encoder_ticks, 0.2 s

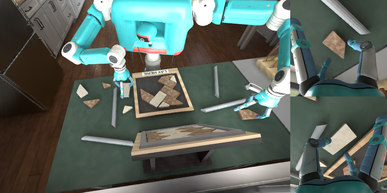R joints 60 34 -58 115 -110 103 165, 366 -103 51, 0 0 -100, -18 98 0, 49, tips 0 -33 123, 95 0 109, 0 30 123, -93 0 111. L joints 55 93 -71 89 -81 69 -156, 408 573 55, 0 0 -100, -96 -29 0, 63, tips 0 38 123, 96 0 109, 0 -39 123, -96 0 109. Torso joints 405. Base. Camera 832 152 629, -57 -16 -81, -21 98 -5
2735,2432,1386,3359,796,3221,3924,49,0,-33,123,95,0,109,0,30,123,-93,0,111,2674,3111,1236,3059,1131,2836,273,63,0,38,123,96,0,109,0,-39,123,-96,0,109,405,0,0,2048

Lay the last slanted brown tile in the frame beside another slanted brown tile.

2735,2432,1386,3359,796,3221,3924,63,0,-38,123,97,0,109,0,38,124,-97,0,108,2674,3111,1236,3059,1131,2836,274,63,0,38,123,95,0,109,0,-39,123,-95,0,109,405,0,0,2048
